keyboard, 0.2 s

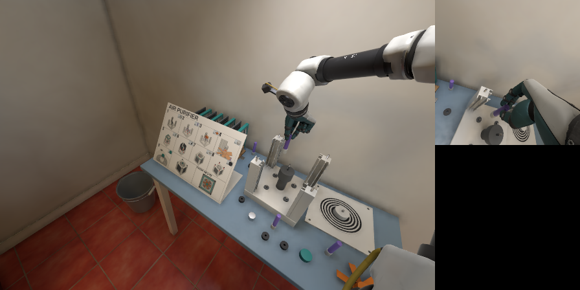R 282 356 501, 0 100 0, 81 0 59, 7, tips 16 34 124, 24 56 126, 7 56 125, -10 43 56, -22 42 51. Base. Head -24 34. Camera 618, 2 63 77, 100 -4 0

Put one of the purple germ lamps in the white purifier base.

> d1 f24 s3 x7
